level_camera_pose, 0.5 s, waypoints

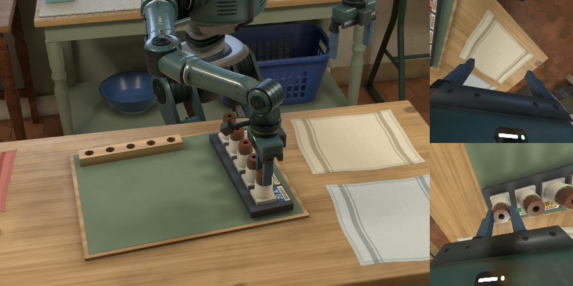R 93 928 1225, 0 100 0, -27 0 96, 34. L 333 777 1566, 0 100 0, 81 0 59, 110. Base. Camera 1849, -1 56 83, 100 2 0
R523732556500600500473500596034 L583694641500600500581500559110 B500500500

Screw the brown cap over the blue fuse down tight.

R523732556500600500472500596049
